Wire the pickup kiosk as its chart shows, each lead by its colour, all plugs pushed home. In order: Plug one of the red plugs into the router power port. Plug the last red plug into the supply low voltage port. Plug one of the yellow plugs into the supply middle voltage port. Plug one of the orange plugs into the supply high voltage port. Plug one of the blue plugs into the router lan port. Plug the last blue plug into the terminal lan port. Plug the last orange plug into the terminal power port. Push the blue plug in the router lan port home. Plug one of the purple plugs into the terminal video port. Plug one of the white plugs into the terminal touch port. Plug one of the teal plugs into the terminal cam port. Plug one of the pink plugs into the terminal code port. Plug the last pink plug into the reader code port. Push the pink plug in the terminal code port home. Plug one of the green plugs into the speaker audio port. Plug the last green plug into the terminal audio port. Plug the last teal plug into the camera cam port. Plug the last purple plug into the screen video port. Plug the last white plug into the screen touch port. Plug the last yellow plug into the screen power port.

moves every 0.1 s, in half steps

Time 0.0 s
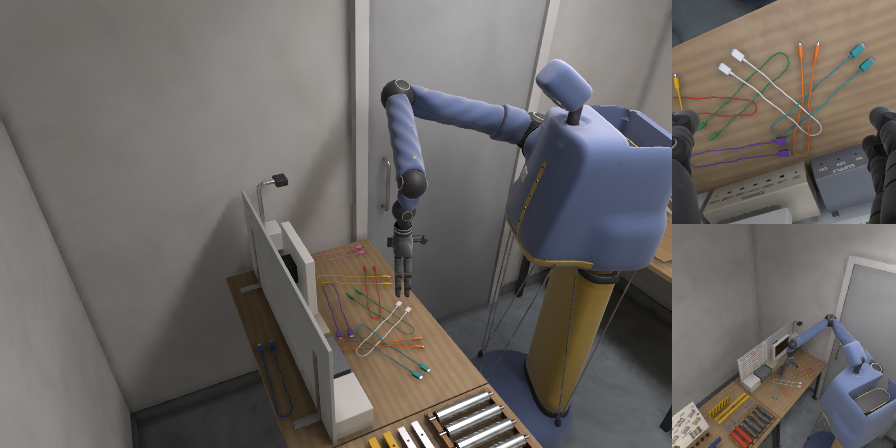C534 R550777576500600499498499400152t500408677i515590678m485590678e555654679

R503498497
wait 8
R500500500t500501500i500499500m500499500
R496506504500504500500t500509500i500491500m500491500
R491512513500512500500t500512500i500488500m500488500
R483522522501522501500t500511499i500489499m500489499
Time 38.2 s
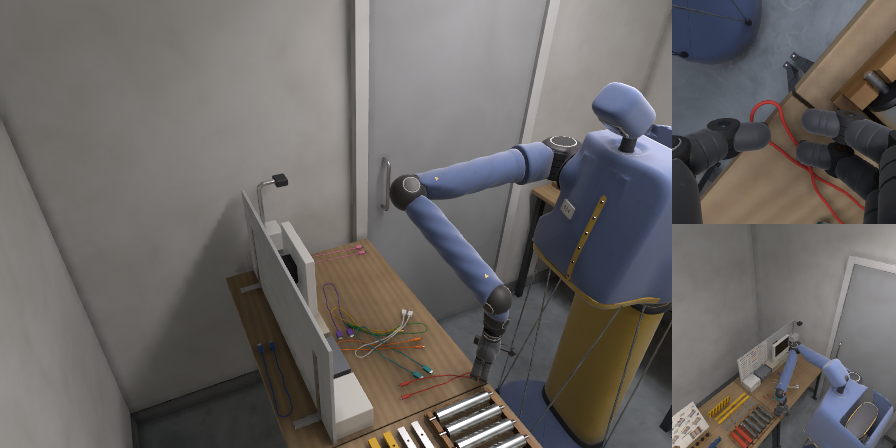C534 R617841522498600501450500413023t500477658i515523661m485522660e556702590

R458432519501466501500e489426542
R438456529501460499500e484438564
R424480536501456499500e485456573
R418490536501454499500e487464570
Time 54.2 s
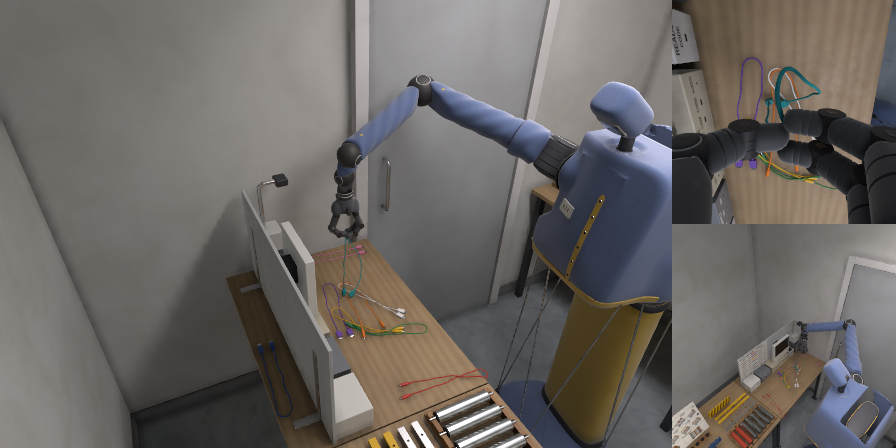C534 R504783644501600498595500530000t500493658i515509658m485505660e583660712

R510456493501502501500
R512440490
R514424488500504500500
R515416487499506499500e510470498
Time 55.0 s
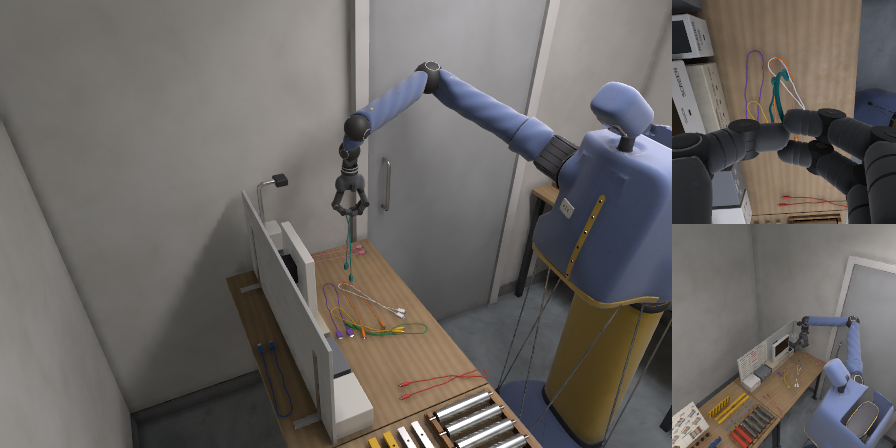C534 R509753640500600498597501524000t500493658i515509658m485505660e590647713

R553438475501506499500e521458501
R568458467500508500500e524460503
R579476464499508499500e520480510
R582488464500508497500
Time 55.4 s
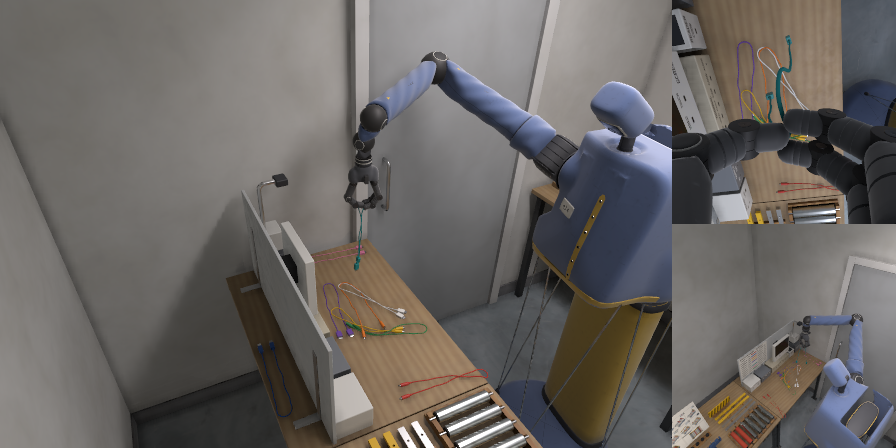C534 R520744634499600498598501519000t500493658i515509658m485505660e595640715

R582496467500508497500
R582498464500508497500
R582496464499508499500e510504512
R583496463499508499500e510500509
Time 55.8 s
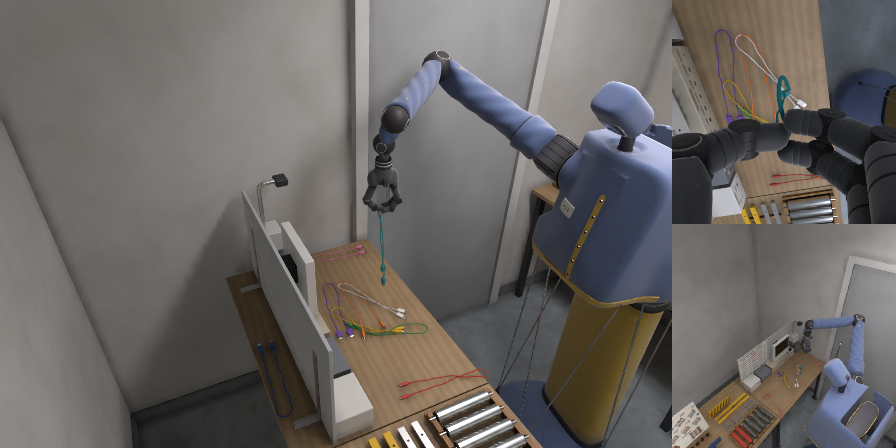C534 R539743626499600498599501512000t500493658i515509658m485505660e598640718

R585504467500508497500e509504514
R580514475500508497500e506512514
R554536501499510499500e508528524
R525558523499510499500
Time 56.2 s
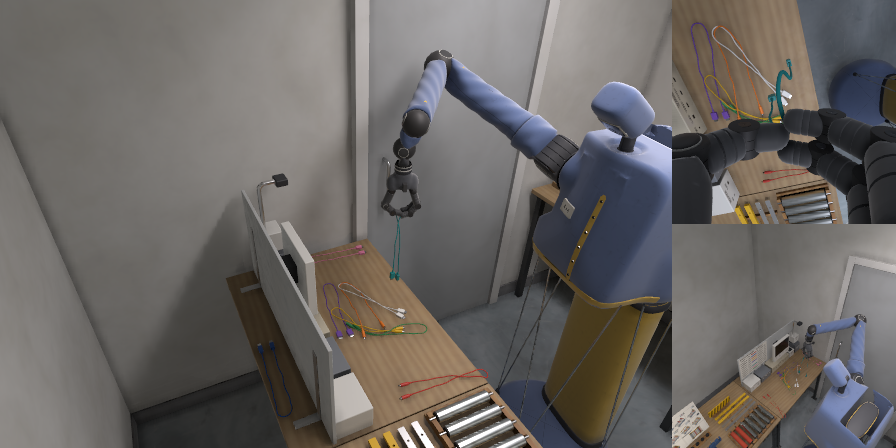C534 R554747622499600498600501506000t500493658i515509658m485505660e600641721

R502568540499510499500
R491568549499510499500
R485564552500510500500
R485562552500508500500e514546532
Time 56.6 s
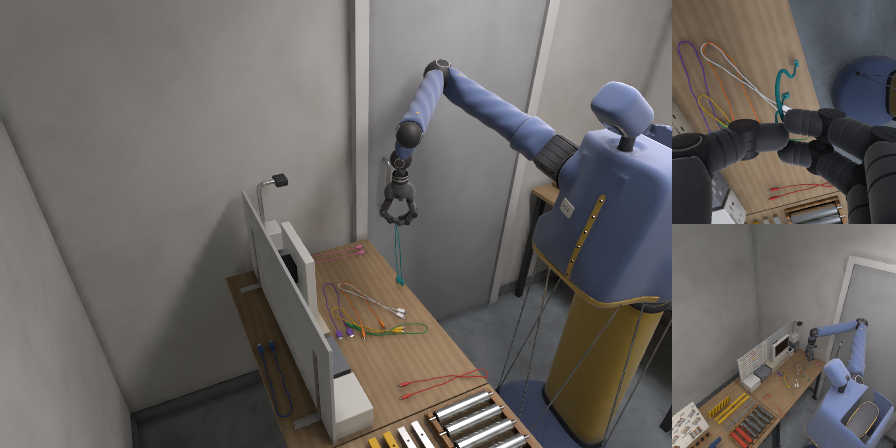C534 R552762632500600498600500498000t500493658i515509658m485505660e601652728

R484560550501508501500e514548532
R482558549501510501500e513556533
R481560550501510501500e513554531
R475562548501510501500e512544528
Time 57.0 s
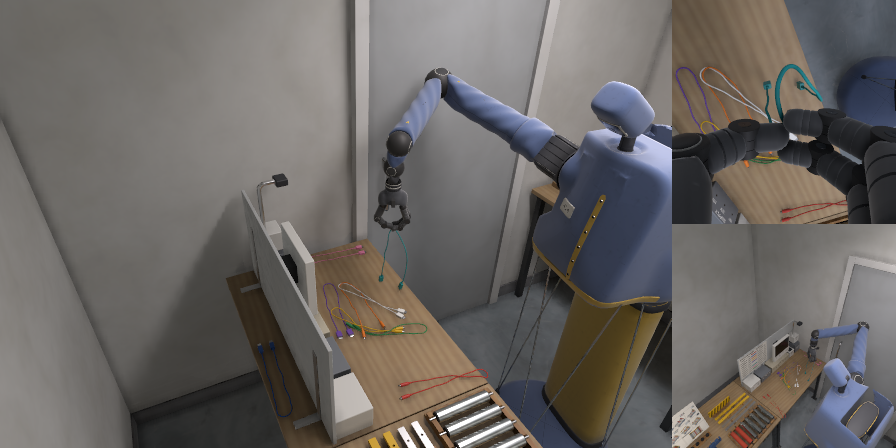C534 R548776644500600498600499492000t500493658i515509658m485505660e604662734

R468562544500510503500e505536513
R460560537500510503500
R454558529499510501500
R449558523500508500500
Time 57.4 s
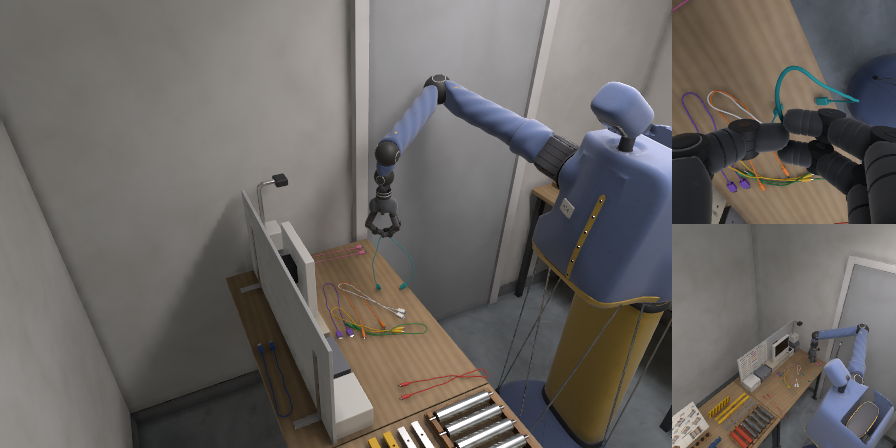C534 R539790652501600498599499484000t500493658i515509658m485505660e603668735

R444556519501508501500e474538487
R443556518502510504500e477554492
R444556519500510503500
R444556519500508503500
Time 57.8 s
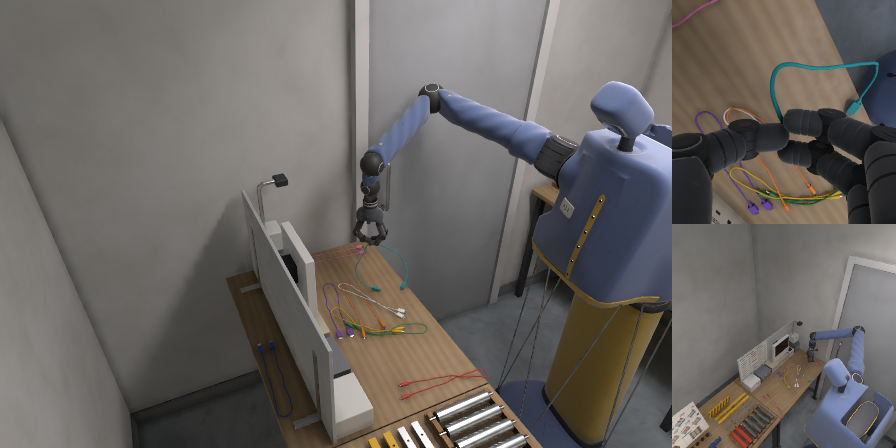C534 R527803657501600498597499478000t500493658i515509658m485505660e597676731

R441556517500508503500e472542480
R443556515500508503500e472550480
R444556516500508503500
R441554517500508503500
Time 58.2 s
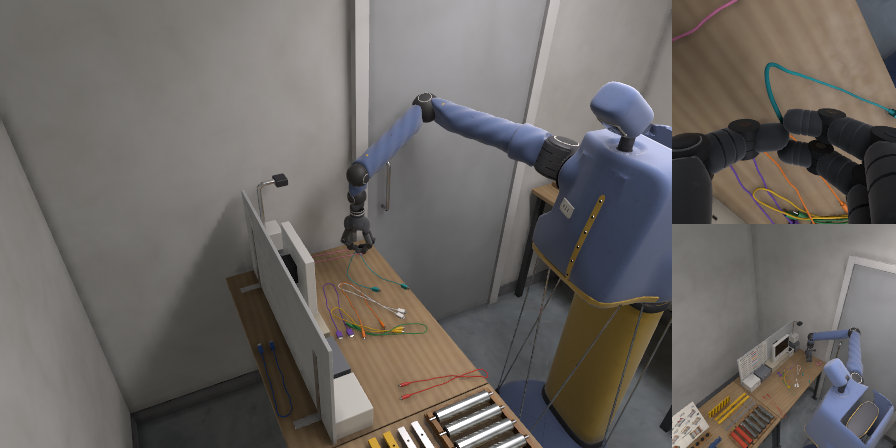C534 R516814661501600498596499473000t500493658i515509658m485505660e590684726

R443554518500506503500
R443554518500506503500
R443556518500506503500
R441556517500506503500
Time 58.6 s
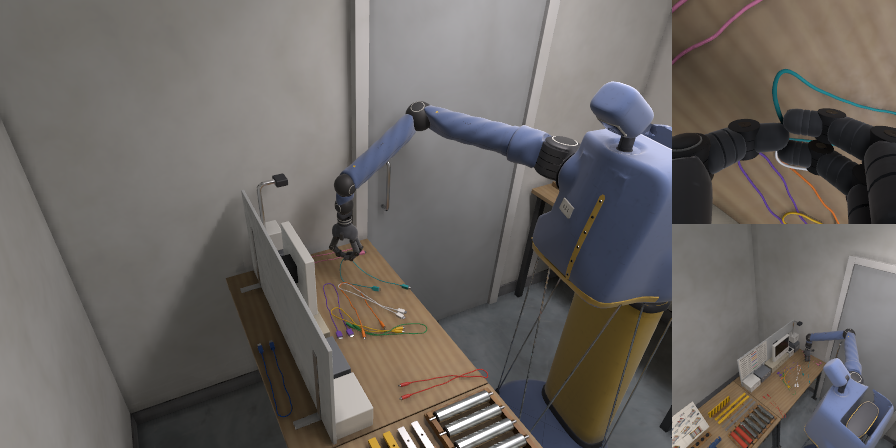C534 R501829666501600498595499467000t500493658i515509658m485505660e583690719

R441556517500506503500e460534455
R443554515500506503500e460534449
R447552514500506503500
R454546512
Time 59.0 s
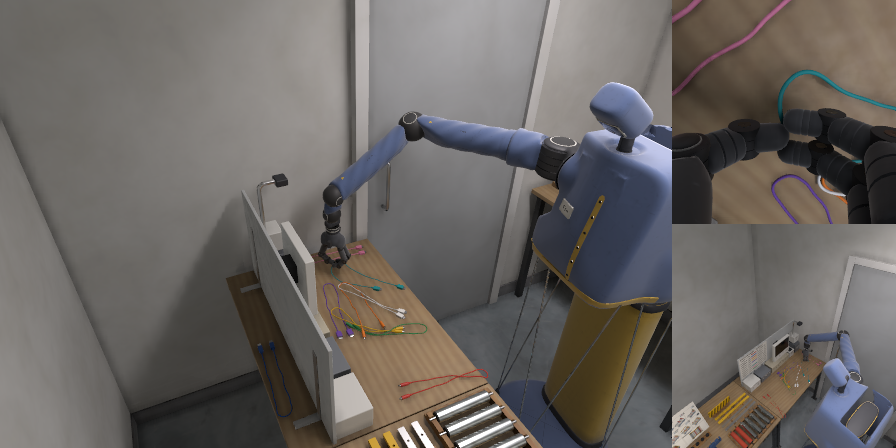C534 R489842670501600498593498463000t500493658i515509658m485505660e576697709

R468534508
R485520502500502503500
R496506499
hold
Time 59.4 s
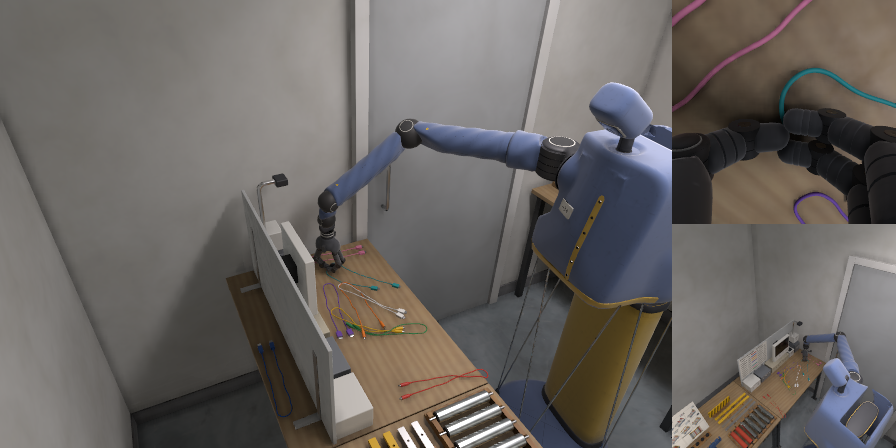C534 R484848672500600498592499462000t500493658i515509658m485505660e573702705

hold
R501498499
R501498499
Rt500505496i500499500m500495497
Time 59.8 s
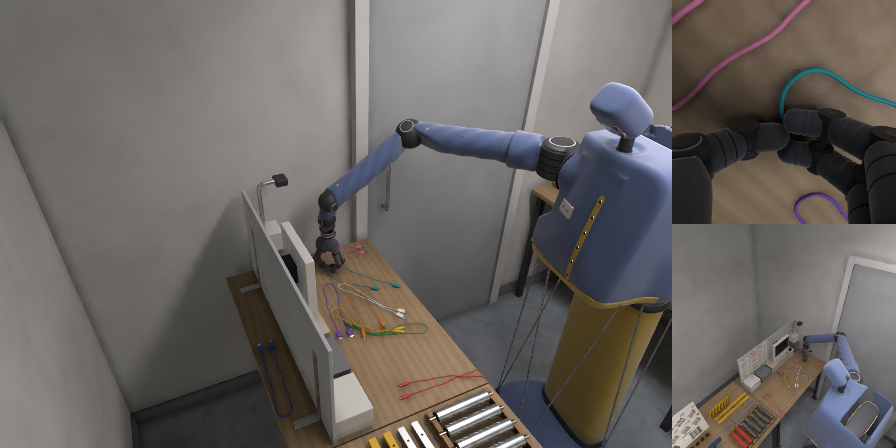C534 R484848672500600498592500462000t500493658i515509658m485505660e573702705

Rt500497499i500505501m500504499
Rt500488500i500511502m500513500
Rt500484502i500512502m500516501
Rt500488501
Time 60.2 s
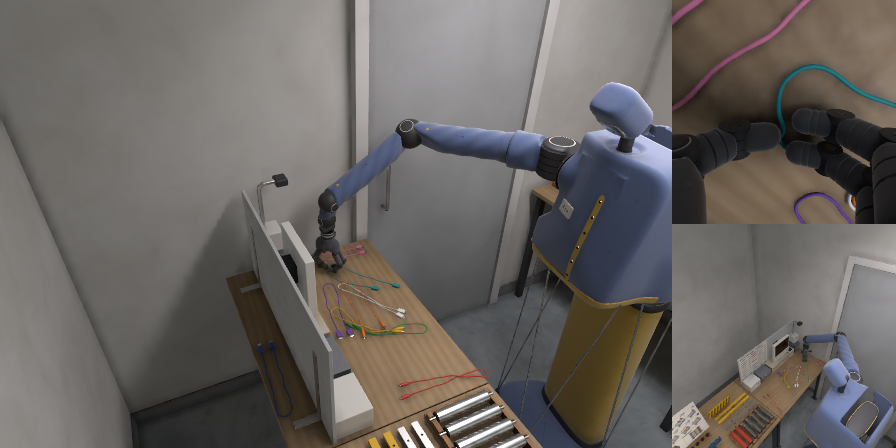C534 R484848672500600498592500462012t500482659i515518660m485516660e573702705

Rm500506500
hold
hold
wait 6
R503484500
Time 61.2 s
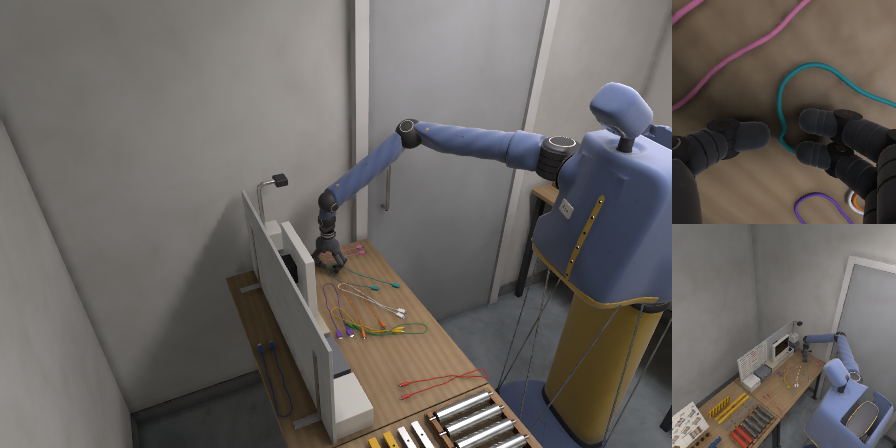C534 R484848672500600498592500462022t500477659i515521660m485522660e573702705

R503464500
R508440486500502500500
R520418461500506500500
R531426431500508500500e500466503
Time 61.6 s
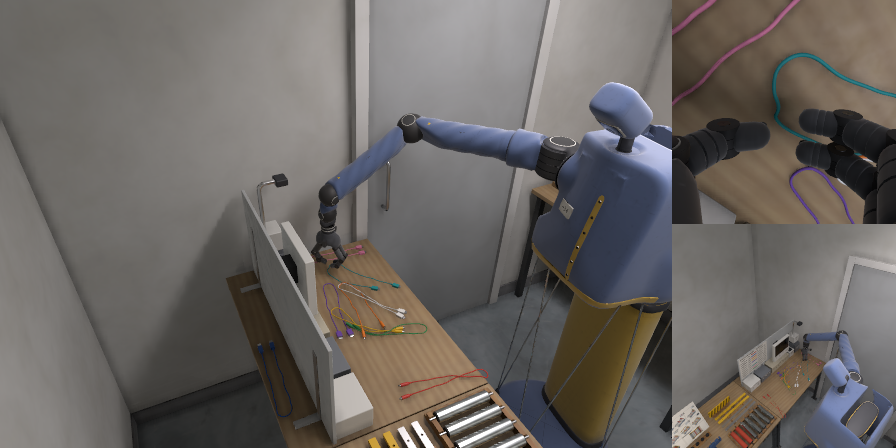C534 R485840670499600498592500461022t500477659i515521660m485522660e575696709

R541456402500510500500e491480486
R548484386501512499500
R550496383500512497500
R548496383499512499500
